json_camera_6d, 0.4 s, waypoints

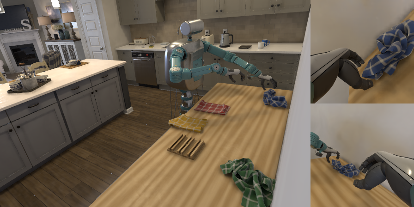R 619 -176 1473, 56 60 57, 82 -28 -51, 34, tips 15 22 124, 21 71 125, 4 72 125. L 966 -130 1669, 38 90 22, -67 10 74, 60, tips 15 -10 124, 21 -84 125, 4 -84 125. Base. Camera 1616, -11 -90 -43
{"right": {"position": [0.619, -0.176, 1.473], "rotation": [0.149, -0.747, 0.648, 0.816, -0.278, -0.508], "gripper": 0.034, "thumb": [0.015, 0.022, 0.124], "index": [0.021, 0.071, 0.125], "middle": [0.004, 0.072, 0.125]}, "left": {"position": [0.966, -0.130, 1.669], "rotation": [-0.639, 0.426, -0.640, -0.669, 0.104, 0.736], "gripper": 0.060, "thumb": [0.015, -0.010, 0.124], "index": [0.021, -0.084, 0.125], "middle": [0.004, -0.084, 0.125]}, "base": [0.000, 0.000, 0.000]}

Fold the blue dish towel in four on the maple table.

{"right": {"position": [0.619, -0.176, 1.473], "rotation": [0.149, -0.747, 0.648, 0.816, -0.278, -0.507], "gripper": 0.035, "thumb": [0.015, 0.021, 0.125], "index": [0.021, 0.071, 0.125], "middle": [0.004, 0.072, 0.125]}, "left": {"position": [0.974, -0.112, 1.672], "rotation": [-0.639, 0.426, -0.641, -0.668, 0.105, 0.736], "gripper": 0.060, "thumb": [0.015, -0.010, 0.124], "index": [0.021, -0.084, 0.125], "middle": [0.004, -0.085, 0.125]}, "base": [0.000, 0.000, 0.000]}
